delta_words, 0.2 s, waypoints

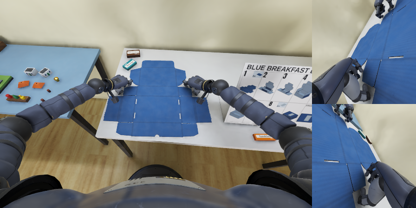R 203 634 495, -1 96 28, -69 -21 69, 22, tips 14 21 106, 17 72 107, 6 43 74, -10 40 66, -21 39 60. L -183 634 500, 2 96 29, -71 22 -67, 22, tips 14 -21 106, 17 -72 108, 6 -43 74, -10 -40 66, -22 -39 60. Base. Head -1 58. Camera 636, 0 85 53, 100 0 0

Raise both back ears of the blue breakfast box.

R left 5 up 6 away 1 tipaway 0 close 1t503501500i500500500m500500500l501500499 L right 5 up 6 tipaway 0 close 1t503499501i500500500m500500500r500500500l500500500
